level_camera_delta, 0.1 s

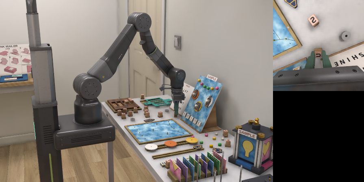R 229 623 1674, 0 100 0, 0 0 100, 19. Base. Camera 653, 0 28 96, 100 1 0

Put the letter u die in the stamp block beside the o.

R499496500500500500481 B500500500
